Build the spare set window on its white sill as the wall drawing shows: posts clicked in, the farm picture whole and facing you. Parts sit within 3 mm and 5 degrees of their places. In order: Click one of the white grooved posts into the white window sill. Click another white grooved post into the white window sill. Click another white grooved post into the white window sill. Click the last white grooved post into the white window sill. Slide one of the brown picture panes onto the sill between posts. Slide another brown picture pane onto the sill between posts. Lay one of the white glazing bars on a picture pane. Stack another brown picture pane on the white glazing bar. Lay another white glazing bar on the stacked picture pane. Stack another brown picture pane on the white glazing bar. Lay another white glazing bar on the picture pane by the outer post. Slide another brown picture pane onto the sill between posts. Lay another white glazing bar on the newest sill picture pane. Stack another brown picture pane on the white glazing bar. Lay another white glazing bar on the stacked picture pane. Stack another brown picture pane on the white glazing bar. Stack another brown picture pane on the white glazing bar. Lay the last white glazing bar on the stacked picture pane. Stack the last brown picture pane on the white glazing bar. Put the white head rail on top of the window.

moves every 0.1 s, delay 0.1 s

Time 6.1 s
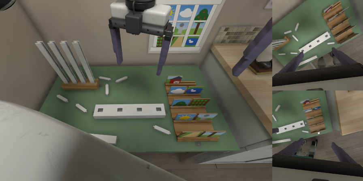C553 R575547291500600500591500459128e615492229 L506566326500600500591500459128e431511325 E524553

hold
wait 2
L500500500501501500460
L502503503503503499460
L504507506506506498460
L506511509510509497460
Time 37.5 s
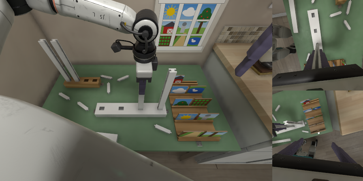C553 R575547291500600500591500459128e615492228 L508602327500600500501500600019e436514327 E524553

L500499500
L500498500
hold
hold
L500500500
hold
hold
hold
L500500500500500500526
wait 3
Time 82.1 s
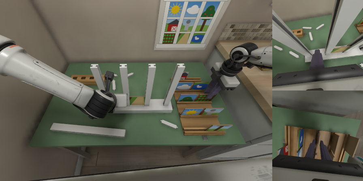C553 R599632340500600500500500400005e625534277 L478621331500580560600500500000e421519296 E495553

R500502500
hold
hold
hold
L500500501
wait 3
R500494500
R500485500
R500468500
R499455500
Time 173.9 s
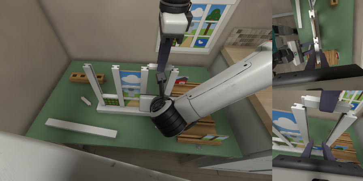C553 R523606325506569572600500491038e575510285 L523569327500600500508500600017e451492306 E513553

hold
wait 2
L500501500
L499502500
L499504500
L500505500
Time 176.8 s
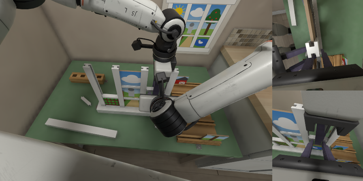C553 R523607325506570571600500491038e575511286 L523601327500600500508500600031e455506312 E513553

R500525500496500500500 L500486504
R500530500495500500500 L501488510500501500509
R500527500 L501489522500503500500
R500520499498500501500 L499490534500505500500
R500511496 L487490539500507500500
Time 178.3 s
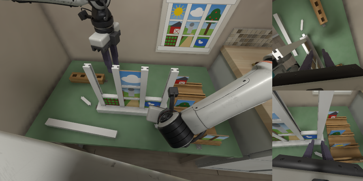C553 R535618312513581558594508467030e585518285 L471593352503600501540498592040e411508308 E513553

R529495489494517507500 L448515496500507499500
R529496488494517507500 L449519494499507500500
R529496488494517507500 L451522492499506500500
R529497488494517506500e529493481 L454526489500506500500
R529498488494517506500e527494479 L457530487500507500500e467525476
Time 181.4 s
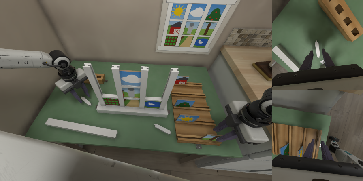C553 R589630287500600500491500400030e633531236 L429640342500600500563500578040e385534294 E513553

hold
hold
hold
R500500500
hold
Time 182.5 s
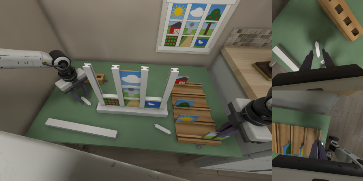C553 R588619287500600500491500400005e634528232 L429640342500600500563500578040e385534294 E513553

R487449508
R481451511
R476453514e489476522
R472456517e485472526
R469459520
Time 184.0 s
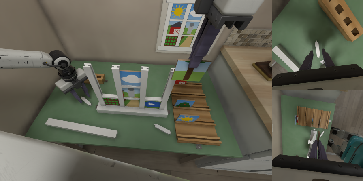C553 R538552318500600499491499400005e594494270 L429640342500600500563500578040e385534294 E513553

R464478522
R468489520
R477505515
R487518509
R495519504
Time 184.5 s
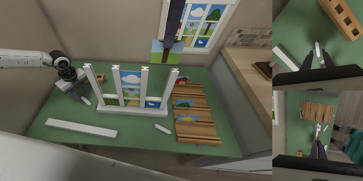C553 R523550327500600499491500400005e578494277 L429640342500600500563500578040e385534294 E513553

R499513501
R501506500
R501502500
hold
hold
hold
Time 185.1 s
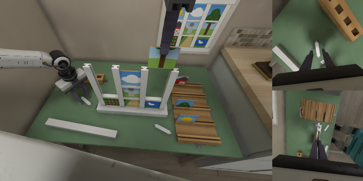C553 R523554327500600500491500400005e579496278 L429640342500600500563500578040e385534294 E513553

R499500499
R498501499
R499503499
R500505500
R500505501
R500505500
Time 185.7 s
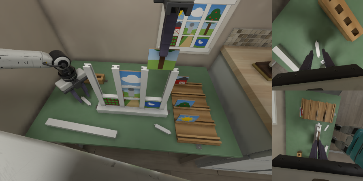C553 R523555327500600500491500400005e579496278 L429640342500600500563500578040e385534294 E513553

hold
R500501500
hold
hold
R500507500e500500500
R500517500e501503502
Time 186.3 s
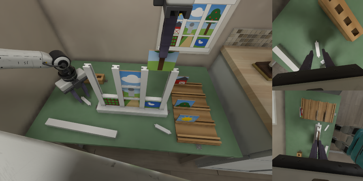C553 R523557327500600500491500400005e579497278 L429640342500600500563500578040e385534294 E513553

R500530500
R500542500
R500550500
R500552500 L500501500
R500552500 L500506500
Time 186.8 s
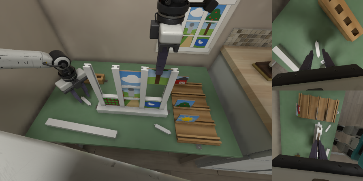C553 R523581327500600500491500400005e582506282 L429640342500600500563500578040e385534294 E513553

R500549500 L500511501
R500540500e499516506 L500516501
R500530500500500500514 L500519500500501500460
R500519500 L499515500
R500511500 L500509500
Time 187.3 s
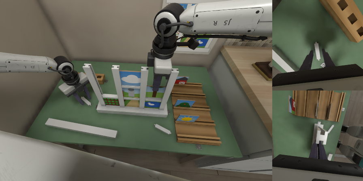C553 R523601327500600500491500400013e582515285 L428648343500600500564500577040e388537297 E513553

R500504500 L500504500
hold
R500500500
hold
hold
hold
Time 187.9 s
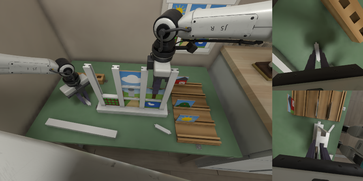C553 R523602327500600500491500400019e582516285 L428649343500600500564500577017e388538297 E513553

R500493500 L500493500
R500486499 L500483500500499500500
R500481496 L500469501500498500500
R499478490500500500521 L500457500500496500500
R499471481 L500449500500495500500
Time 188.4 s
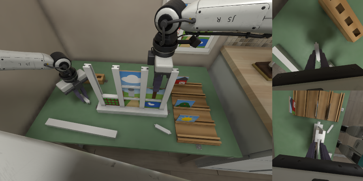C553 R523594325500600500491500400019e583511284 L428637343500600501561499579017e384534293 E513553

R500464473 L500446500499495500500
R504463468 L500445500499496500500e494484491
R510467466 L500445500499495501500e495485492
R520480470 L500445500499495501500e496485492
R530496477e530495480 L501446499499495500500
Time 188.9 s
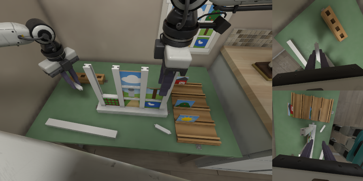C553 R527577309500600501491501400040e594500275 L428606343500600500553500585017e380525287 E513553

R538514487e532504482 L502446500499495500500
R541527495 L503446500500495500500
R540535500 L508447499500495500500
R539537504 L514448498499494501500
R539537505 L523452497499494501500
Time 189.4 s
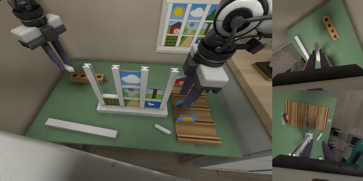C553 R548591306500600500491500400040e610508266 L432576342500600500545500590017e381517287 E513553

R539537506 L532458495500494500500
R538537508 L540466493500494500500
R537537510e514518490 L546474493499494500500e527476517
R537536514e510516493 L551483493499494500500e530477518
R535533518 L553489493500495499500e531481517
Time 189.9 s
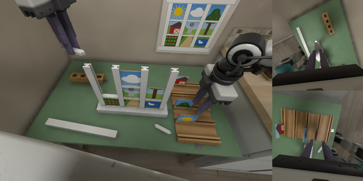C553 R569611311500600499491499400040e619519261 L454559338499600500534501594017e395505296 E513553

R529526523 L554493492500495499500
R521519525 L554494492500495499500
R512510521 L554495491500495499500
R505503515 L554495492501495499500e541486512
L554496491501496499500e543486509
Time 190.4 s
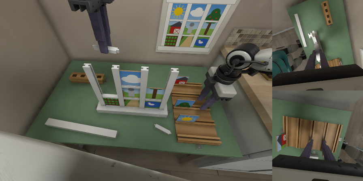C553 R579620322500600499491499400040e618525264 L484556334499600500524500597017e416497304 E513553

R500500502 L554496491500496499500e545489508
R500500501 L554498492500495499500
L553503492500494499500
L551511492500494499500
L547518493501494499500
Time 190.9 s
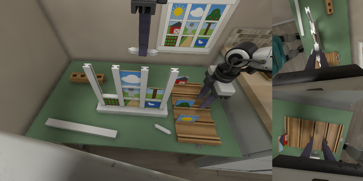C553 R579620323500600500491500400040e617525264 L514557329500600499515501599017e442494308 E513553

L533524495501495500500
L517527498500496500500
L506522500500498499500
L501514500e499502501
L499506500
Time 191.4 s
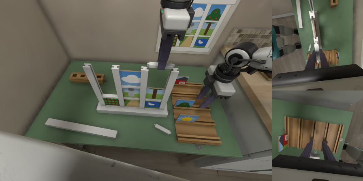C553 R579620323500600500491500400040e617525264 L523568327500600500509500600017e451498309 E513553

L500501500
hold
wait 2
L500501500
L500502500500500499500
L500503500
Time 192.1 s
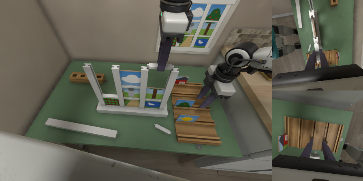C553 R579620323500600500491500400040e617525264 L523569327500600500509500600017e450498309 E513553

L500504500
L500506500
L500506500
hold
hold
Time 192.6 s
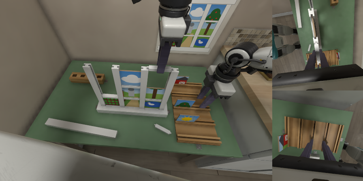C553 R579620323500600500491500400040e617525264 L523571327501600500509500600017e450499310 E513553

hold
L500508500
L500519500
L500534500
L500545501
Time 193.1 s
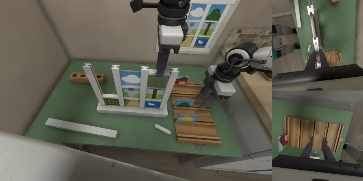C553 R579620323500600500491500400040e617525264 L523580327501600500509500600017e450502312 E513553

L500544500
L501535500500500500514
L500523499
L500513500
hold
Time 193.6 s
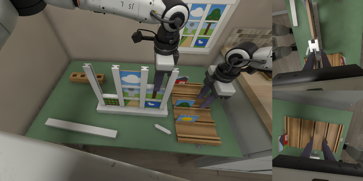C553 R579620323500600500491500400040e617525264 L523596327500600500509500600031e452510315 E513553

L500501500
hold
hold
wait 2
R496498503500500500490 L500493500
R492496508 L500485500e498488496
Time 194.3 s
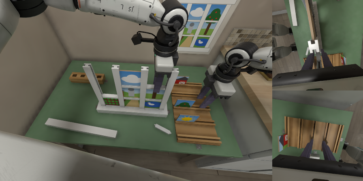C553 R579620323500600500491500400040e617525265 L523596327500600500509500600031e451510314 E513553

R487495514 L499481496e497485495
R483496518 L499478490500500500509e496488496
R485502515 L498470481e493484494
R491509510 L496463474e491477490
R496511504 L491459471
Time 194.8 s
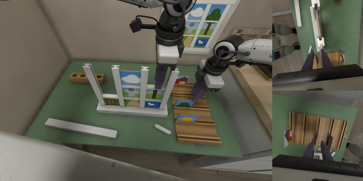C553 R572620330500600499491499400030e610527272 L522581320501600500509500600037e448500311 E513553

R499509501 L484458472
L474460478
L465464486
L456471495
L451479503
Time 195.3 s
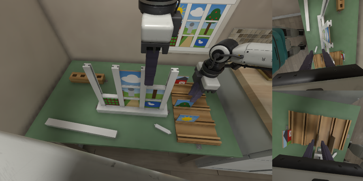C553 R572623331500600500491500400030e610528272 L506560310501600501509499600040e431490305 E513553

L448488511e453503489
L447493516
L447495518
L448497519
L448498519e463514485
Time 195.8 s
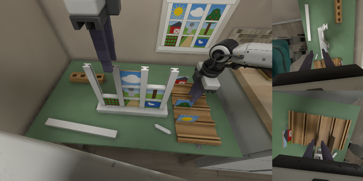C553 R572623331500600500491500400030e610528272 L478556318502600500509500600040e405496298 E513553

L448498519
L448498519
L448501519
L449508519
L451517518e477519485
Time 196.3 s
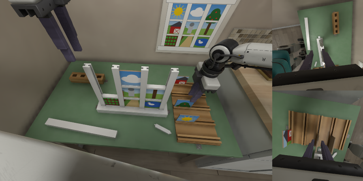C553 R572623331500600500491500400030e610528272 L450556328502600500509500600040e387507290 E513553

L457528516
L465537513
L474545509
L483550506
L491553503
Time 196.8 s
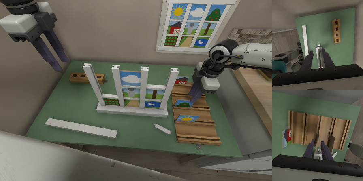C553 R572623331500600500491500400030e610528272 L433578335501600500509500600040e378519284 E513553

L497553501
L499547501e499507500
L500540500e501504502
R500500500 L500527500e500505501
L500517500e500504501
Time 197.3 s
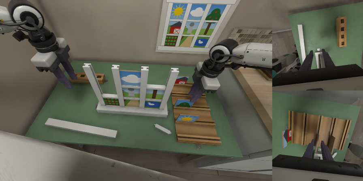C553 R572623331500600500491500400030e610528272 L432601335500600500509500600040e378523284 E513553

L500507500e500504501
L500502500
hold
hold
R500505500
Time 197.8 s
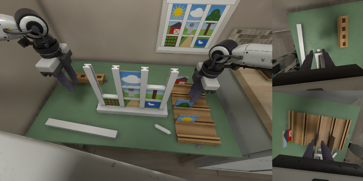C553 R572623331500600500491500400030e609528272 L432603335501600500509500600040e378525284 E513553

R500511500
R500517500
R500519500500500500470
R500515499
R500509499
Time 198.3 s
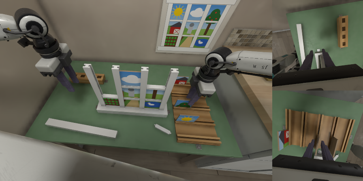C553 R572631330500600499491499400030e608532273 L432603335501600500509500600040e378525284 E513553

R500504500
hold
hold
hold
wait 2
R500493500
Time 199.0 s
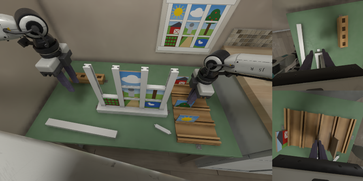C553 R571632331500600500491500400005e608533273 L432603335501600500509500600040e378525284 E513553

R500484500
R500469500
R500457500
R499450500e503472493
R499448500
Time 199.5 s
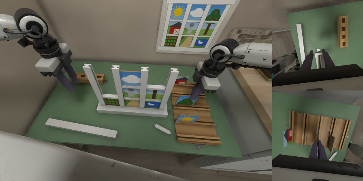C553 R571617331500600500491500400005e610523271 L432603335501600500509500600040e378525284 E513553

R500446500
R500446499
R500446499
R500446501
R500447501500500500500 L500500500
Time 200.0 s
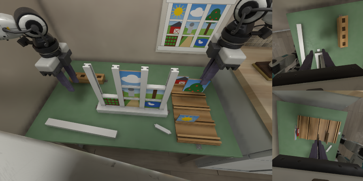C553 R571586330500600500491500400005e611510267 L432603335501600500509500600040e378525284 E513553

R499447500e493476495
R497447499
R493447499
R486450499
R477454499
